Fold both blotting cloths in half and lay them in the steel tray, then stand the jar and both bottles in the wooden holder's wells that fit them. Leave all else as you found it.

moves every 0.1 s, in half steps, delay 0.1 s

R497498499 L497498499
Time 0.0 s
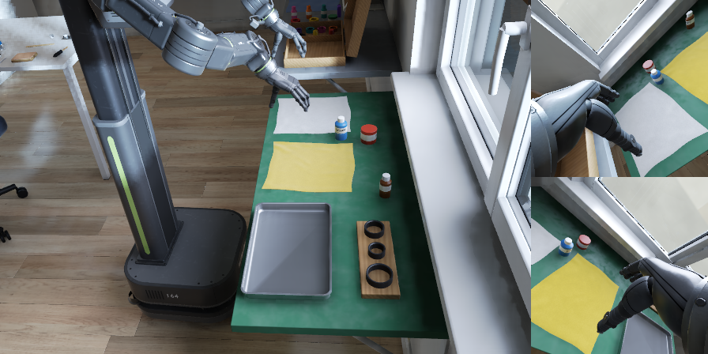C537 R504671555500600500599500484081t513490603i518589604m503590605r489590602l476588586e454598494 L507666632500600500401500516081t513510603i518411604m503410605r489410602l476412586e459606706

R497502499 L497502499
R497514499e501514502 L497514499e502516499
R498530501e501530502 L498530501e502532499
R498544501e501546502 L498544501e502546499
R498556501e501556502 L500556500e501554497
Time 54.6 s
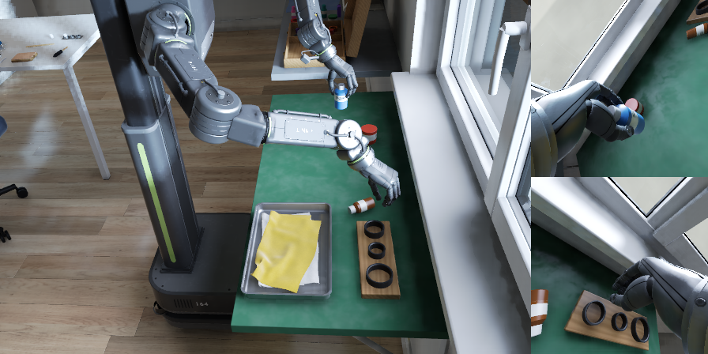C537 R557695478500600500595500469005t512531604i518549605m504548605r489546602l477548592e465624469 L546684592500600500411500545033t513485604i517440606m503439605r490446602l477444592e512602668

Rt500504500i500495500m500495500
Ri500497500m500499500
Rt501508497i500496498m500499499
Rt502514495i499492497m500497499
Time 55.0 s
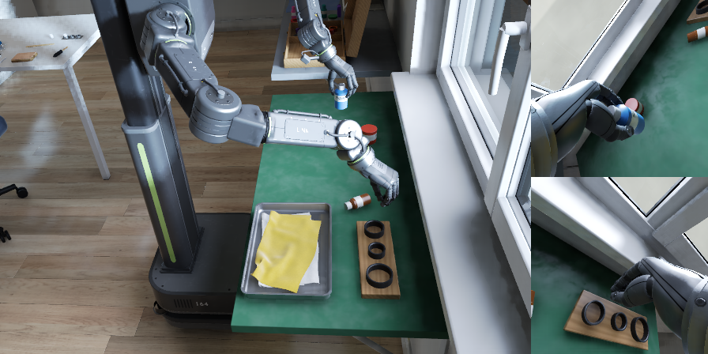C537 R557695477500600500595500469000t513534605i518544606m504543605r489542602l477544592e465624469 L546685593500600500411500545033t513485604i517440606m503439605r490446602l477444592e512602668

R493498505498490501500t501511496i499494498m500498499
R489502511494476502500t501504499i499497499m500499500r500501500l500502500
R484504518489460505500t500494500i500505500m500505500r500507500l500505500
R479506522485450504500t500493501i500504500r500505500l500504500
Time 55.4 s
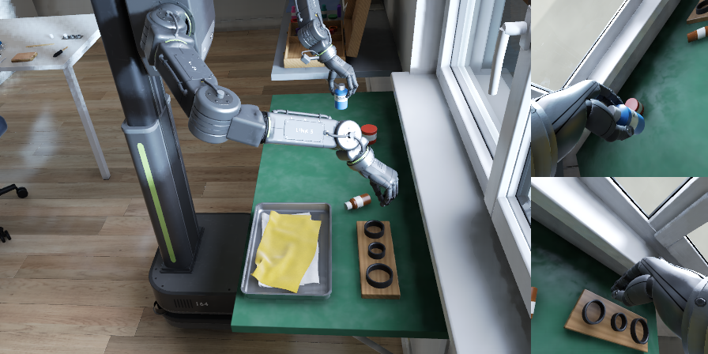C537 R556695478500600499597500475000t512537604i517544606m504543605r489543602l477544592e464624469 L546685593500600500411500545033t513485604i517440606m503439605r490446602l477444592e512602668

R476506525483442505500t500493501i500505500m500506501r500506500l500506500
R474508526482440503500
R474506526481440502500t500494500i500505500m500505500r500506500l500506500
R472508527483438501500t500496500i500503500m500503500r500503500l500503500
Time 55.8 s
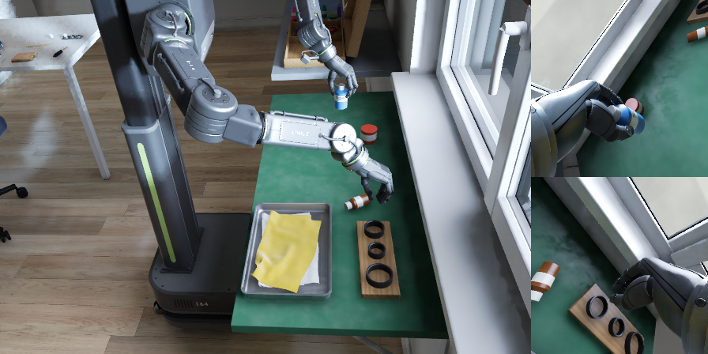C537 R552697482499599488600502509007t512530605i517549605m504549605r489550602l477551592e462623468 L546685593500600500411500545033t513485604i517440606m503439605r490446602l477444592e512602668

R472508525482438499500t501495500i500504500m500504500r500504500l500504500 Lt500482496m501507498
R472508525483438496500t501497500
R472508525482438494500t500495500i500505500m500505500r500505500l500505500
R472508525484438494500t500498500i500503500m500503500r500503500l500502500e491490495
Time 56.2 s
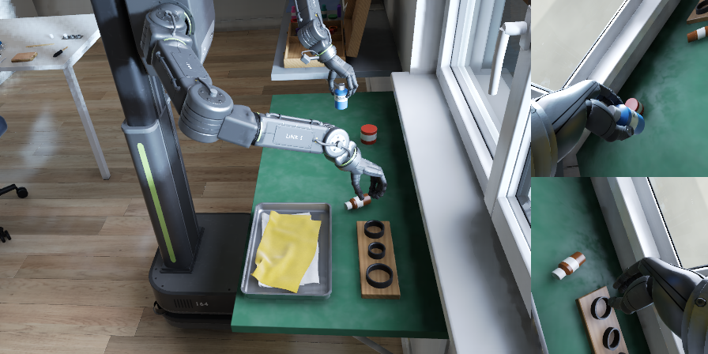C537 R548699486507597478589504545017t513525605i517554605m504554605r489554602l477556592e460622466 L546685593500600500411500545033t512485604i517440606m503439605r490446602l477444592e512602668

R472508525483438492500t500496500i500504500m500504500r500504500l500505500e494492496
R472508525485438489500t500498500m500502500r500502500l500502500
R470510526485438489500t500495500i500505500m500505500r500505500l500505500
R471510523486438488500t500497500i500502500m500503500r500502500l500502500
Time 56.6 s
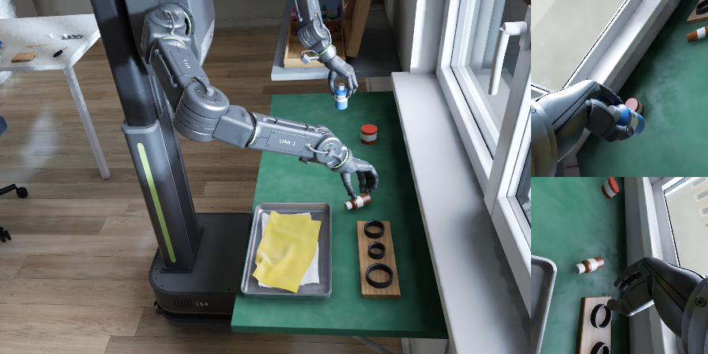C537 R544700490521594473566507575025t513521604i517558605m503558605r489559602l476561592e458620465 L546685593500600500411500545033t512485604i517440606m503439605r490446602l477444592e512602668

R471508523488438488500t500495500i500504500m500504500r500504500l500504500
R471508523489436485500t500498500i500502500r500502500l500502500
R473508523491436484500t500495500i500505500m500504500r500505500l500505500
R472508521493436483500t500498500i500502500r500503500
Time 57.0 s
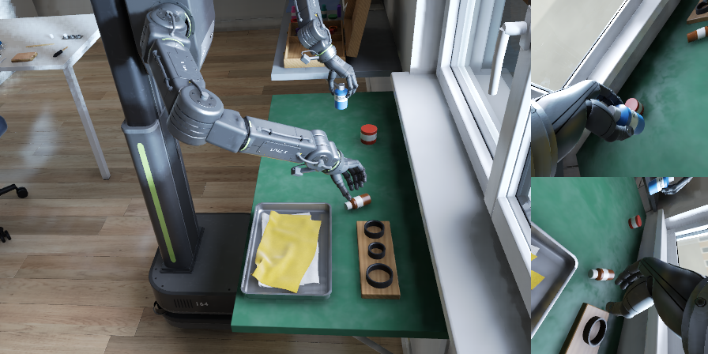C537 R539702494538590477533510594034t512516604i517563606m503563605r489563602l476564592e455622464 L546685593500600500411500545033t512485604i517440606m503439605r490446602l477444592e512602668

R472508521495436483500t500495500i500504500m500504500r500504500l501504500
R471510519497436482500t500498500i500502500l501504500
R477516518498438481500t500495500i500505500m500504500r500504500l500504500
R487524521499440483500t500498500i500502500m500502500r500502500l500501500
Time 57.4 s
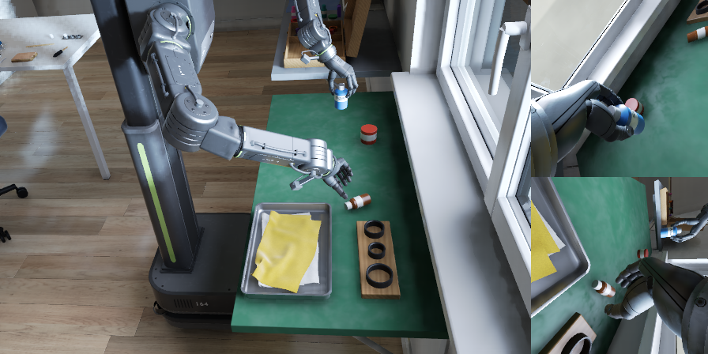C537 R535704498554584493495512599042t512512605i517567606m503567605r489567602l477570592e452625464 L546685593500600500411500545033t512485604i517440606m503439605r490446602l477444592e512602668

R504536520500452485500t500495500i500504500m500504500r500504500l500503500e531536522
R523548518500468489500t500495500i500504500m500504500r500504500l500503500e544542531
R525542513499484494500l500503500e543538529
R515524509
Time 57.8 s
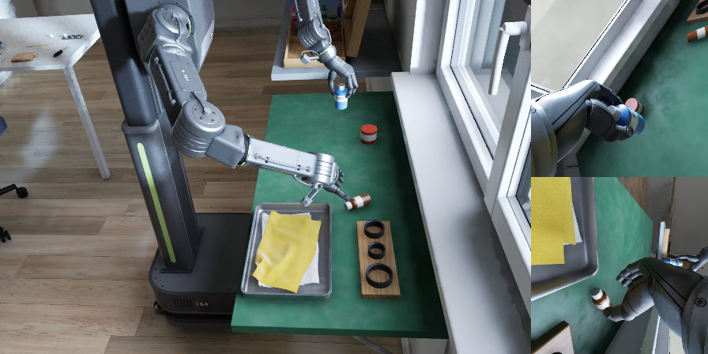C537 R535710502561579511466513593051t512507605i518571606m503572605r489572602l477574592e456632468 L546685593500600500411500545033t512485604i517440606m503439605r490446602l477444592e512602668

hold
hold
R498498501500500500500
hold
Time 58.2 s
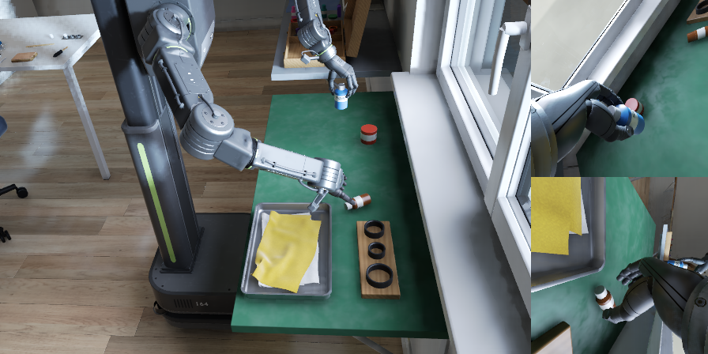C537 R537713503561578512464514592055t512505605i518573606m503573605r489573602l477575592e459634470 L546685593500600500411500545033t512485604i517440606m503439605r490446602l477444592e512602668

hold
R501500502t501501500m500499500r500499500
R508510503t501503500l500498500
R515520504t501508500i500497500m500498500r500498500l500497500
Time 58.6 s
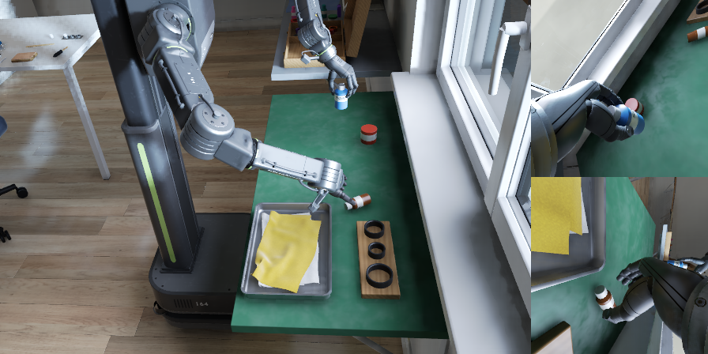C537 R537713503561578513463514592055t512506605i518573606m503573605r489573602l477575592e459635470 L546685593500600500411500545033t512485604i517440606m503439605r490446602l477444592e512602668

R521528508t500501500i500501500m500499500
R523532508498500501500t500505500i500497500m500497500r500497500l500498500
R524532509t499499500i500499500l500499500
R521528508t500504500m500499500
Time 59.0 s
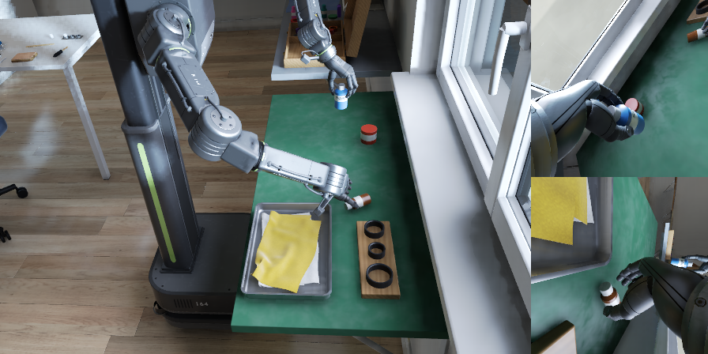C537 R541718503561578513463513592049t513510605i518572606m503571605r489571602l477572592e463639474 L546685593500600500411500545033t512485604i517440606m503439605r490446602l477444592e512602668

R513516505t500498500i500498500m500499500
R503506503
hold
Rt500503500i501498500m500497500r500497500l500497500
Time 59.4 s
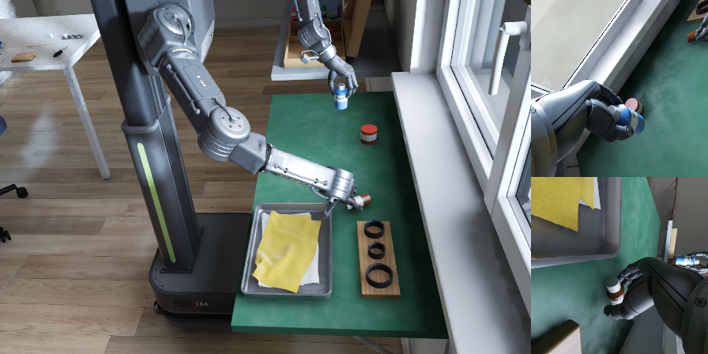C537 R544722504561578513463514592047t513510605i517570605m503569605r489569602l477571592e466642478 L546685593500600500411500545033t512485604i517440606m503439605r490446602l477444592e512602668

Rt500505500i501495500m500495500r500495500l500495500
Rm500495500r500495500l500495500
Rt500504500m500495500r500495500l500495500
Rt500504500m500495500r500495500l500495500
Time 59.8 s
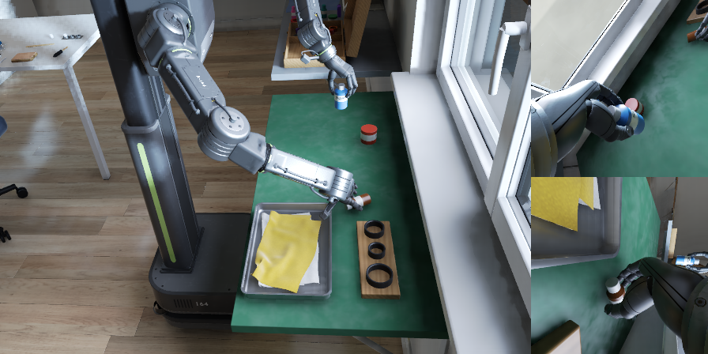C537 R544722504561578513463513592041t513514605i517570605m503565605r489565602l477567592e466642478 L546685593500600500411500545033t512485604i517440606m503439605r490446602l477444592e512602668

Rt500504500m500495500r500495500l500495500
Rt500504500i500495500m500494500r500495500l500495500
Rt500504500m500494500r500495500l500495500
Rt499500500m500500499r500495500l500495500
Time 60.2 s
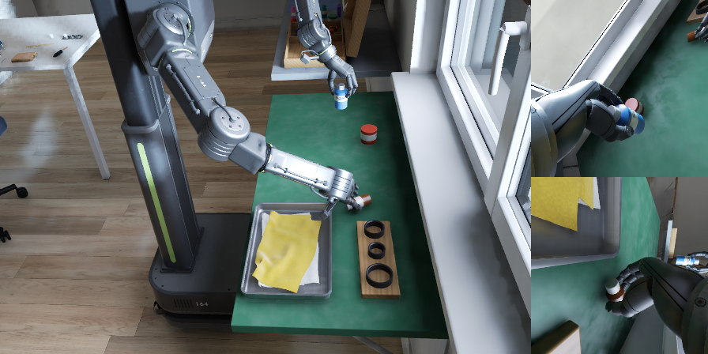C537 R544722505561578513463513592034t513518605i517569606m503559606r489559602l477560592e466642478 L546685593500600500411500545033t512485604i517440606m503439605r490446602l477444592e512602668

Ri501495500r500495500l500495500 Lt502482497i500512497
Ri501495500r500495500l500495500
Ri501495500r500495500l500495500
Ri501494500r500495500l500495500
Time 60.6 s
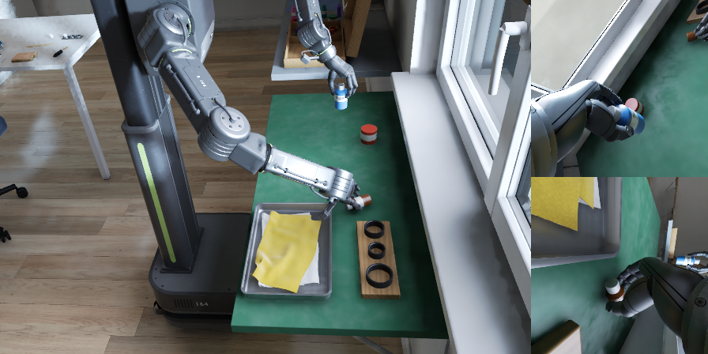C537 R544722504561578513463514592032t512517605i517565606m503559605r489553602l477554592e466642478 L546685593500600500411500545033t513486605i518440606m503439605r490446602l477444592e512602668

Rt500501500i500494500r500501500l500495500
Ri500493500l500495500
Ri500493500l501495500
Ri500493500
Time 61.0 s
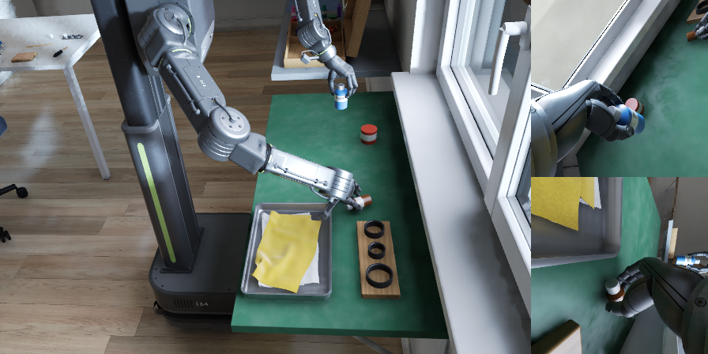C537 R544722504561578513463514592029t512517605i517559606m503559605r489552602l476547592e466642478 L546685593500600500411500545033t513486605i518440606m503439605r490446602l477444592e512602668

Rt500504499i500497499m500501500r501499500l500501500
Rt501511498i500495498m500499500l500509500
Rt502518496i500492497m500497499r500498499
Rt501516497
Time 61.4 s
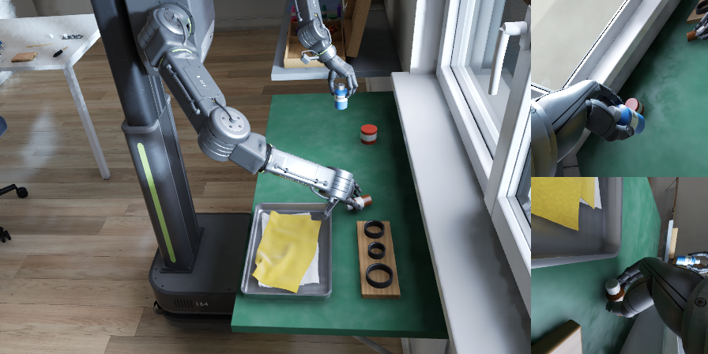C537 R544722504561578512463514592027t512518605i517557606m503559605r490552602l477548592e466642478 L546685593500600500411500545033t513486605i518440606m503439605r490446602l477444592e512602668

Rt501514497i500491498r500497499
Rm500498500
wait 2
R498492501
R498482501
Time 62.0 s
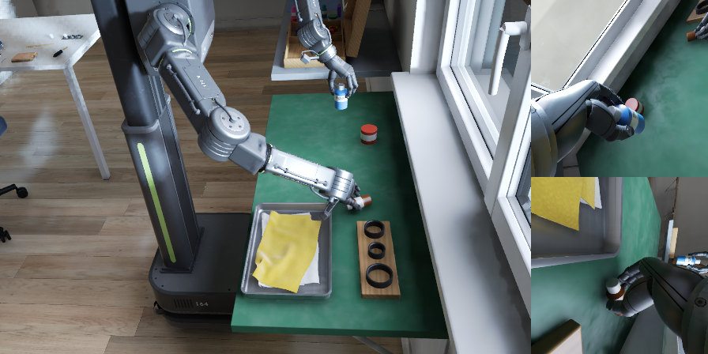C537 R544722504561578512463514592026t513519605i517557606m503558605r489552602l477554592e466642478 L546685593500600500411500545033t513486605i518440606m503439605r490446602l477444592e512602668

R499468503
R498454501503504501500
R499442503509510505500e489468479
R500434500517518508500e486468478
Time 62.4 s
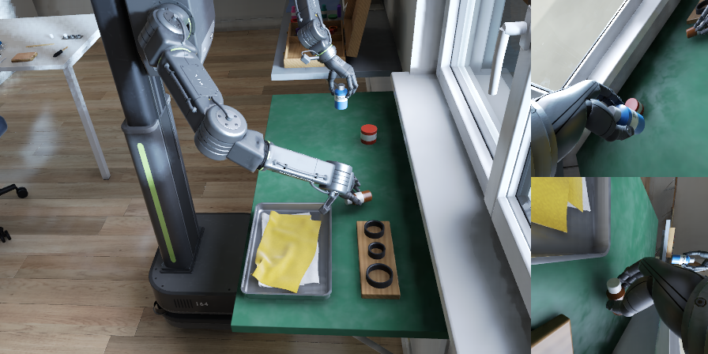C537 R544716504561579512465513593026t513520605i518557606m503559605r489552602l477554592e465639475 L546685593500600500411500545033t513486605i518440606m503439605r490446602l477444592e512602668

R500430496523526512500t500513497m500497499r500499500e484470478
R501428491527530512500t500515496i500490497e480474478
R501432487528532514500t500517496i500489497m500496499
R502438484530532515500t501519495i499488497
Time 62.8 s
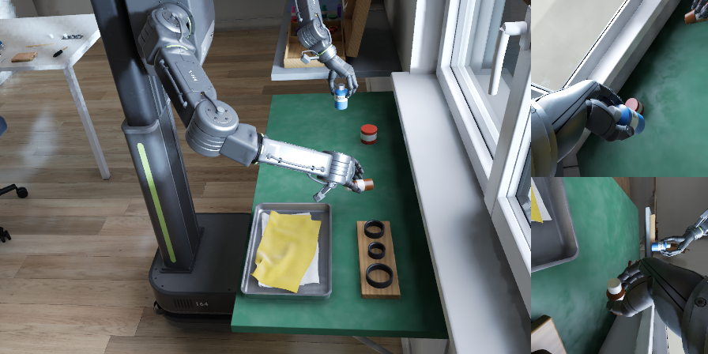C537 R544704503557581514480498598025t513520605i518557606m503559605r489552602l477554592e462633471 L546685593500600500411500545033t513486605i518440606m503439605r490446602l477444592e512602668

R504448479533534516500
R504460474533536516500r501498499
R504474468534538518500t501518495m500495498e480520500
R503488466536540517500t500512497i500490497m500497498e480532504
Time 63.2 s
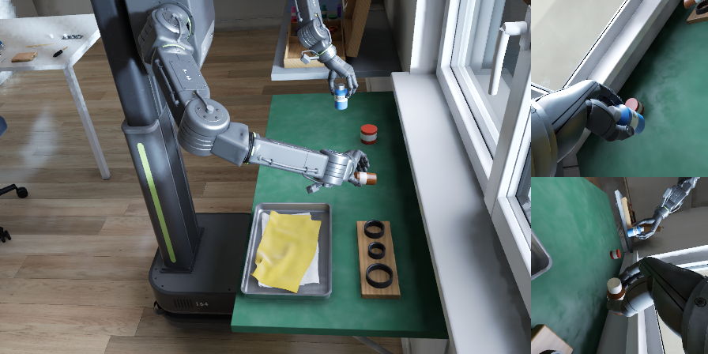C537 R545695499552584518503477597025t512520605i517557606m503559605r489552602l477554592e458631468 L546685593500600500411500545033t513486605i518440606m503439605r490446602l477444592e512602668

R503496462536542519500t500513496e477534508
R505498461536542519500t501516496i500489497m501496499e482534510
R504498459538544518500t501518495e482534510
R503498457539544520500t501519495i499489497e483534512
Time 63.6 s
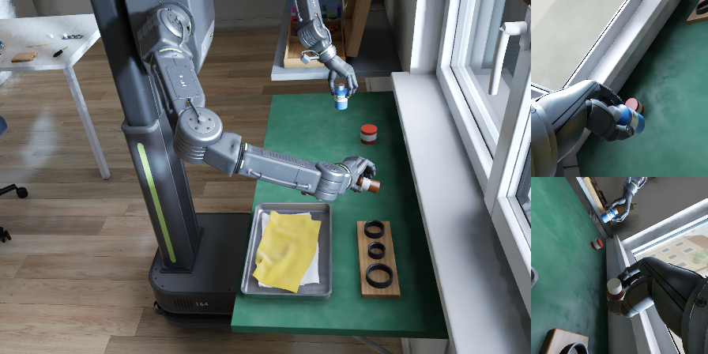C537 R546694492547585525531458585025t512519604i518556606m504558605r490552602l477554592e454636469 L546685593500600500411500545033t513486605i518440606m503439605r490446602l477444592e512602668

R505498455539546520500t501517496i499490497e483532512
R506500454539546520500t502519495i499489497e486532513
R506500452539546520500e486530513
R506500452539546520500e486530513 Lt503481496i499512497
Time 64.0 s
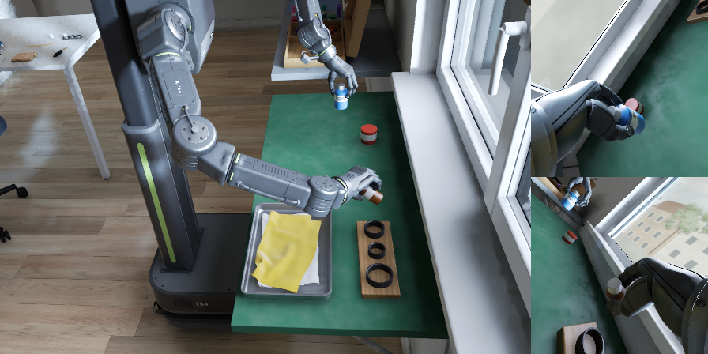C537 R547695484544583533558445560025t512520604i518557606m504558605r490552602l477554592e450641470 L546685593500600500411500545033t513486605i518440606m503439605r490446602l477444592e512602668

R504498453539546520500e485526511
R504498453539546520500e486526513
R505498455539546520500e488522512
R505500455539546520500e489520511
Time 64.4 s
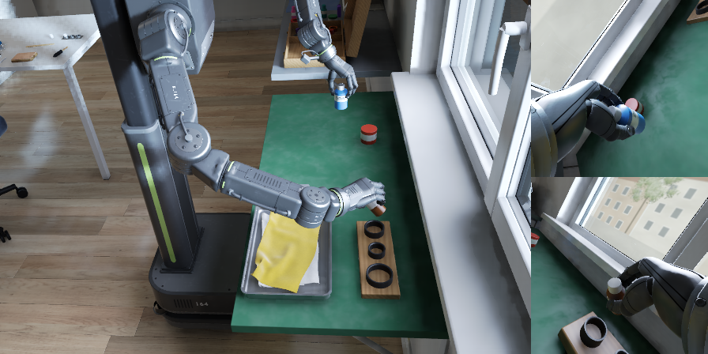C537 R548694475544580542578444526025t513520604i518557606m504558605r490552602l477554592e447646472 L546685593500600500411500545033t514486605i518440606m503439605r490446602l477444592e512602668

R503500457539544520500e489518509 Lt500481496
R502498460537544521500e488516507
R503498462536544519500e490512507
R502498464536542519500e492504501
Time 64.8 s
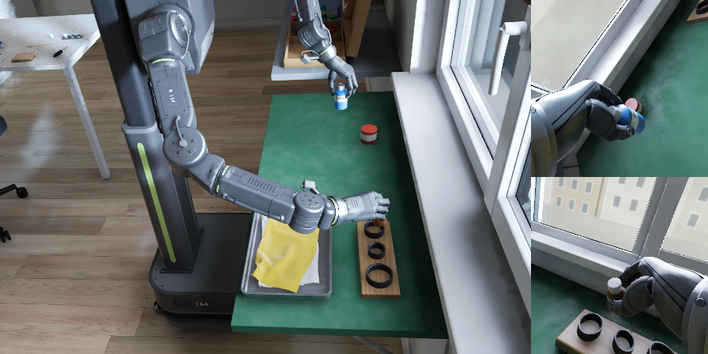C537 R549695467546574549588453489025t513520604i518557606m504558605r490552602l477554592e445649474 L546685593500600500411500545033t513486605i518440606m503439605r490446602l477444592e512602668

R504498468534542518500
R503498471534540518500
R501498476531538517500
R499498478531536517500
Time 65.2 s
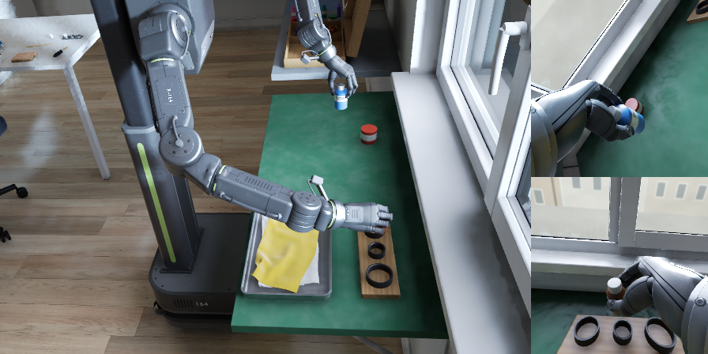C537 R550695461550569552585469458025t513520604i518557606m504558605r490552602l477554592e443649473 L546685593500600500411500545033t513486605i518440606m503439605r490446602l477444592e512602668

R500502485529534516500
R499508487528532514500
R497516493525530513500
R497524497523528514500t502515496i500489497
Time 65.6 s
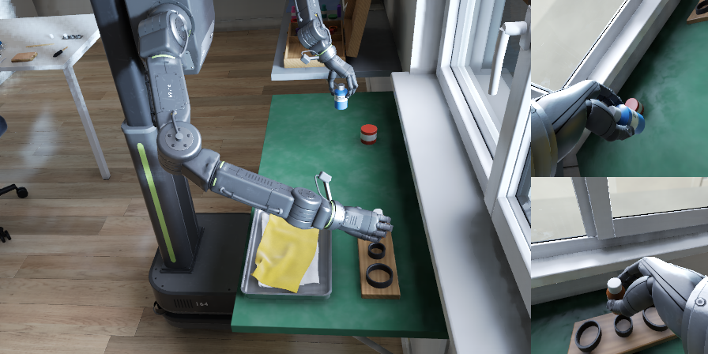C537 R550696458555564554576487437025t513520604i518557606m504558605r490552602l477554592e442644470 L546685593500600500411500545033t513486605i518440606m503439605r490446602l477444592e512602668

R498532501517522510500t501513497i500491497
R496534502511514506500t501514497
R496524502t501513497m500497499
R497512503i499491498
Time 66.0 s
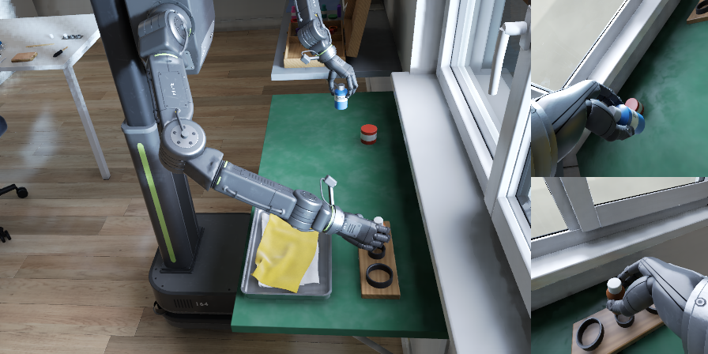C537 R550702457558562553568499427025t513520605i518557605m504558605r490551602l477554592e444642469 L546685593500600500411500545033t513486605i518440606m503439605r490446602l477444592e512602668

hold
hold
hold
R498498501497500503500
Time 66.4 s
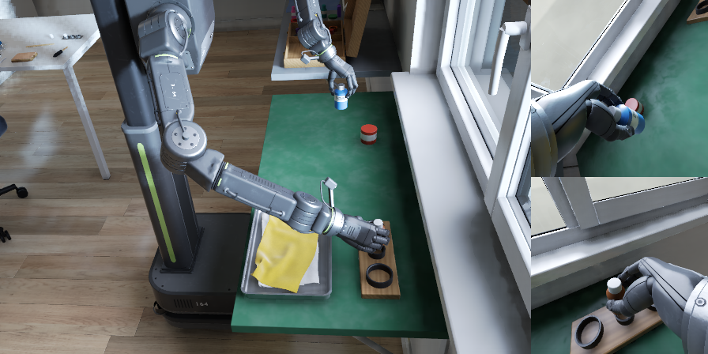C537 R550703457558562553568499427025t513520605i518557606m504558605r490551602l477554592e445644470 L546685593500600500411500545033t513486605i518440606m503439605r490446602l477444592e512602668

R498498501494500507500
R499500503491500510500
R497500503489500511500
R496500502489500509500t501514497r500499500
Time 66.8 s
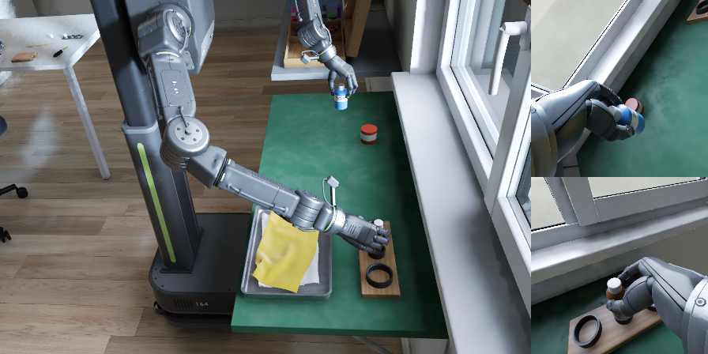C537 R550703457555566551568500427025t513520605i518557606m504558605r490551602l477554592e446641469 L546685593500600500411500545033t513486605i518440606m503439605r490446602l477444592e512602668

R496500500489500509500t501513497
R496498500
Rt501514497
R496498502t501513497 Lt500481496
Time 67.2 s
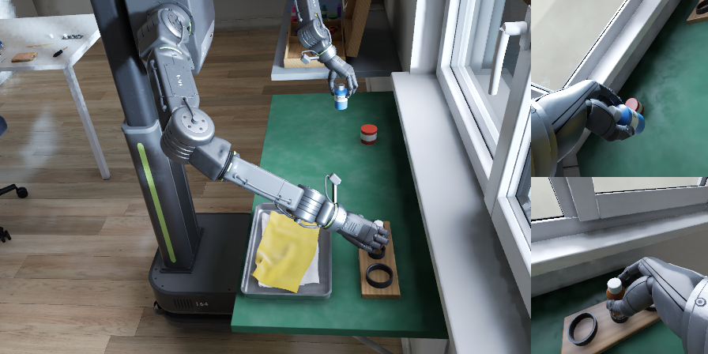C537 R550704457552571547568499426025t513520605i518557606m504558605r490551602l477554592e449634466 L546685593500600500411500545033t513486605i518440606m503439605r490446602l477444592e512602668

hold
hold
R498500501
R498504501
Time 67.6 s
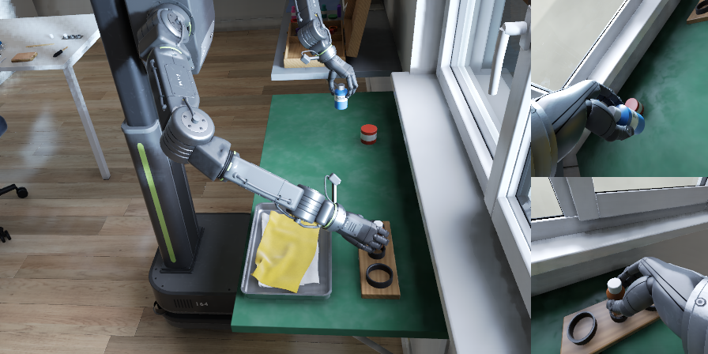C537 R550704457552571547568499427025t513520605i518557606m504558605r490551602l477554592e449633466 L546685593500600500411500545033t512486605i518440606m503439605r490446602l477444592e512602668

R498508501
R498510501
R497510499
R496510502
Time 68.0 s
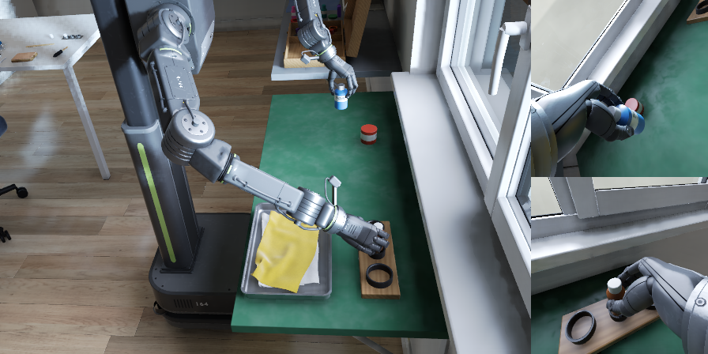C537 R550705457552571547568499427025t513520605i518557606m504558605r490551602l477554592e449636467 L546685593500600500411500545033t512486605i518440606m503439605r490446602l477444592e512602668

R497510503
R499512503
R498512501
R498510501
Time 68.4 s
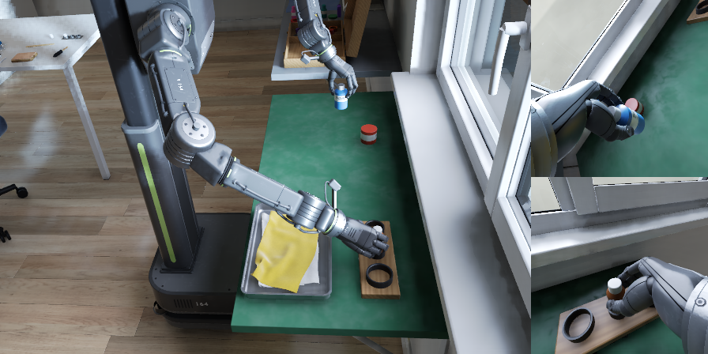C537 R550708457552571547568499427025t513520605i518557606m504558605r490551602l477554592e449638468 L546685593500600500411500545033t512486605i518440606m503439605r490446602l477444592e512602668

R496510502
hold
hold
R499500503
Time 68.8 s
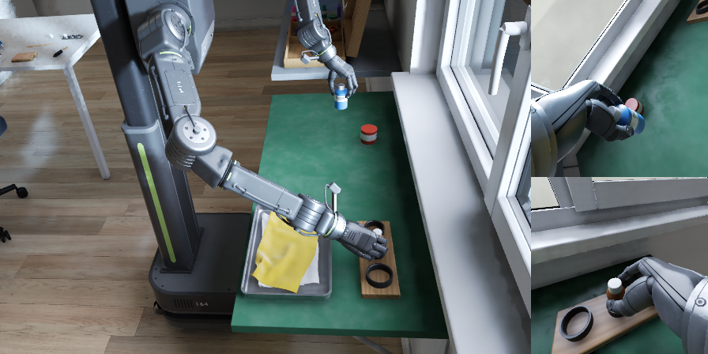C537 R550710457552571547568499427025t513520605i518557606m504558605r490551602l477554592e449641470 L546685593500600500411500545033t512486605i518440606m503439605r490446602l477444592e512602668

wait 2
Rt501512497i500493498m500498499
Rt500505499i500497499m500499500
Rt500499500i500501500m500501500r500501500
Rt500499500m500501500l500501500
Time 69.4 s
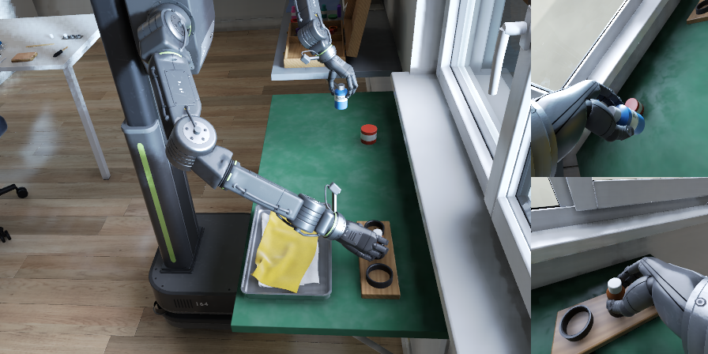C537 R550710457552571547568499427027t513519605i518558606m504559605r490551602l477554592e449641470 L546685593500600500411500545033t512486605i518440606m503439605r490446602l477444592e512602668

Rt500498500i500502500m500502500r500502500l500503500
Rt500498500i500502500m500502500r500503500l500503500
Rt500496500i500505500m500504500r500506500l500506500
Rt500492500i500510500m500510500r500512500l500514500
Rm500507500l500514500
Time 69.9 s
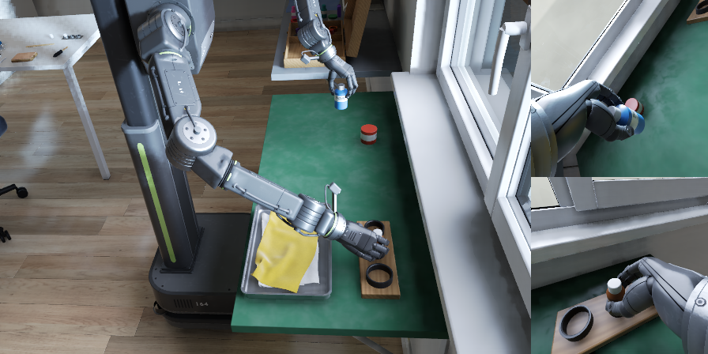C537 R550710457552571547568499427033t513516605i518561606m504562605r490555602l477558592e449641470 L546685593500600500411500545033t512486605i518440606m503439605r490446602l477444592e512602668

Rr500510500
Ri500501500r500506500
hold
hold
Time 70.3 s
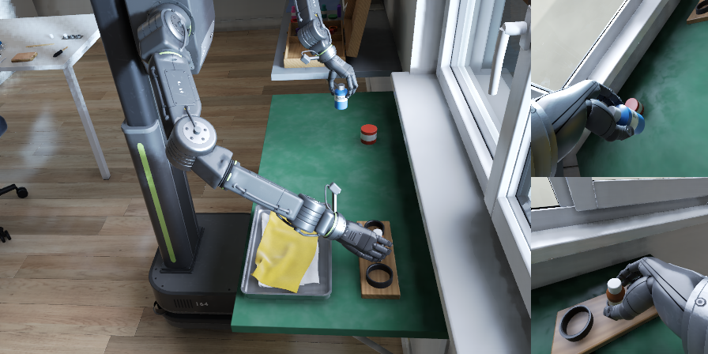C537 R550710457552571547568499427047t513509605i518569606m504569605r490568602l477571592e449641470 L546685593500600500411500545033t512486605i518440606m503439605r490446602l477444592e512602668

hold
R499472503 L500494526500496500500
R500444504 L502490551500492500500
R500416511498496501500 L503486579500488500500
R498404516498494501500 L505486593500486500500
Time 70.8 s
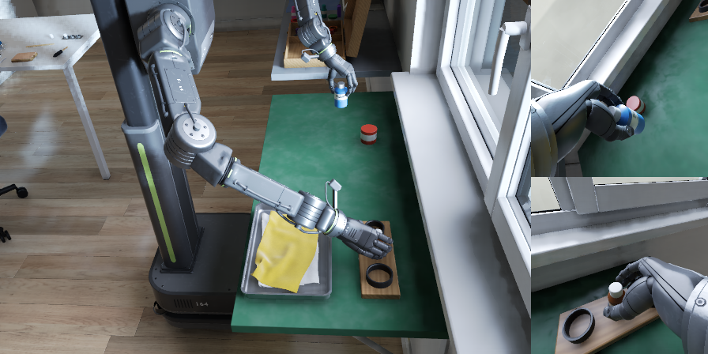C537 R550706457552571547568499427047t513509605i518569606m504569605r490569602l477571592e449637468 L546684596500600500410500543033t512486605i518440606m503439605r490446602l477444592e511602671

R501412532497486503500t500499500i500501500m500502500r500502500l500501500 L506484606500484500500
R504434559495476509500 L508482616500484500500
R510460585489466511500t500498500i500502500m500502500r500502500l500502500 L510480624500482500500e428508592
R513482597486462513500t500499500 L509482629500480500500
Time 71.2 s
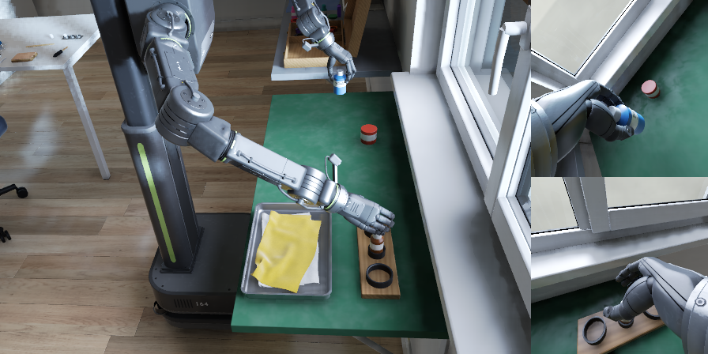C537 R551692462547573549573499432049t513508605i518570606m504570605r490571602l477572592e451619463 L548681614500600500406500534033t512486605i518440606m503439605r490446602l477444592e503601685

R515496602485460511500t500498500i500502500m500502500r500502500l500501500 L509488629500480500500
R515502602485460511500 L510496624502480499500
R515504602484460509500t500498500i500502500m500502500r500502500l500501500 L506514602502484499500e445520545
R515504602483460507500 L503538564
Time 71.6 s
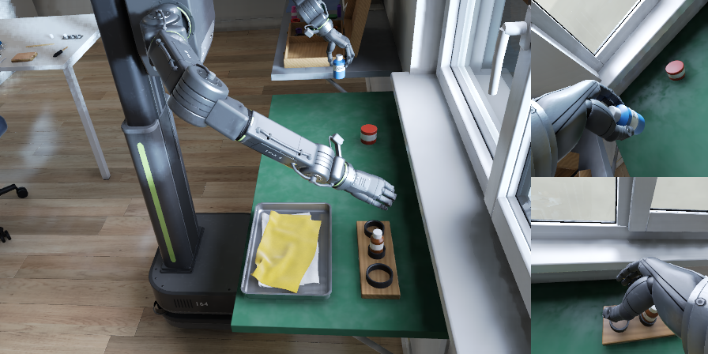C537 R553690480530580552587499451053t513507605i518572606m504572605r490573602l477574592e460611465 L550679637500600500403500523033t512486605i518440606m503439605r490446602l477444592e489603700

R515504602483460507500t500498500i500502500m500502500r500502500l500502499 L500544530500496500500
R514506605483460507500 L498530510t502481496
R514506603483460505500t500498500i500502500m500502500r500502500l500502499
R514506603484460503500l500503499
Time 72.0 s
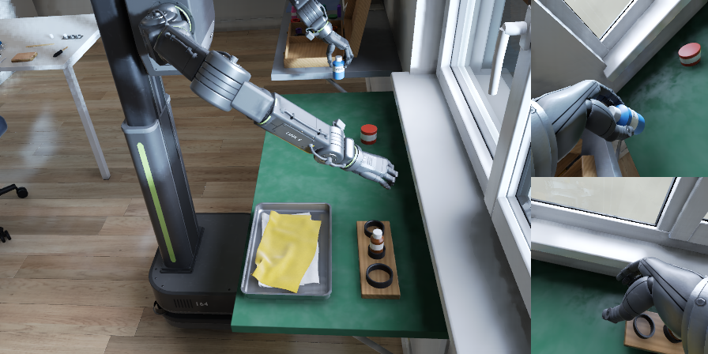C537 R556692499513587548597499475056t513505605i518574606m503574605r490575602l477574592e472606471 L550686646500600500402500519033t512486605i518440606m503439605r490446602l477444592e485607703

R512506604483460501500t500498500i499502500m500502500r500502500l500504499
R514504605483460501500
R514504605482460499500t500498500i500502500m500502500r500502500l500503499
R514506603482460499500 L500498500
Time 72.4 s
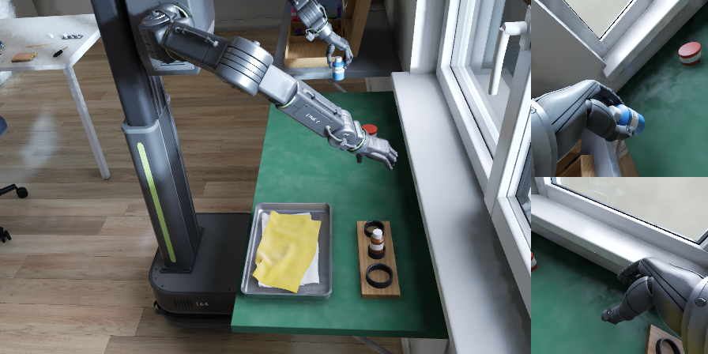C537 R558693517501592540600499500060t513503605i517576606m503576605r490577602l477577591e483603479 L550686646500600500402500519033t513486605i518440606m503439605r490446602l477444592e485607703

R512506604484460498500t500498500i500502500m500502501r500502500l500502499
R512506604483460496500m500501501e551502569
R510506605483460496500t500498500i500502500m500502500r500502500l500502499
R510506605484460494500
